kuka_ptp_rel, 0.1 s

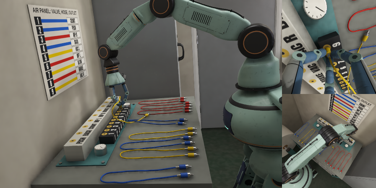R joints 16 54 68 7 63 -152, 577 -138 917, -13 13 -98, -67 72 19, 9, tips 0 -15 144, 8 9 144, -8 7 145. Torso joints 322. Base. Camera 253 1000 1271, 18 -95 -26, -98 -16 -11

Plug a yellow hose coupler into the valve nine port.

GRIP(0.0)
SET_index({index_x -0.5, index_y -1.1, index_z 0.2})
